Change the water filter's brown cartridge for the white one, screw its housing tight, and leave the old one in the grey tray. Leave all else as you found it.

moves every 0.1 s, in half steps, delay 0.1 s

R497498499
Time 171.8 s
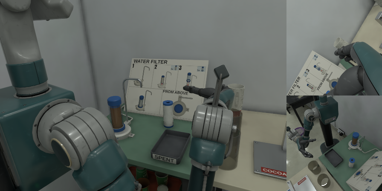C521 R543553399469501595594515530096t515488623i521606624m504606625r487607622l472604602e509626319

R497496499
R497488499e497490499
R496476501e497478499
R496464501e497466499
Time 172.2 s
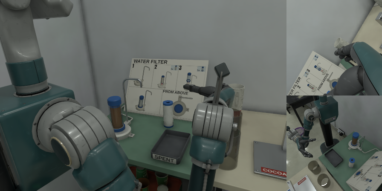C521 R543551398469501595594515530096t515488623i521606624m504606625r487607622l472604602e510625319

R497456499e502458499
R497446499e509452499
R497448499e507454500
R496456501e500458500
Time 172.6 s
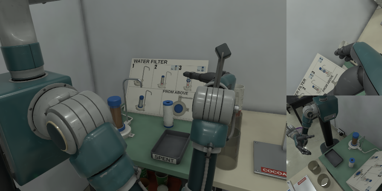C521 R543541398469501595594515530096t515488623i521606624m504606625r487607622l472604602e511616319

R496458501e497460499
R497458499e497460499
R498456501e500458500
R498456501e500458500
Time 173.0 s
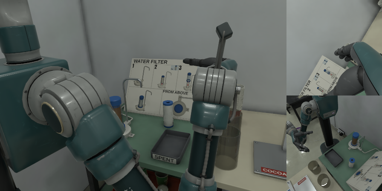C521 R543532398469501595594515530096t515488623i521606624m504606625r487607622l472604602e511606319

R497456499e499458498
R496456501e499460498
R496458501e497460499
R497458499e496460501
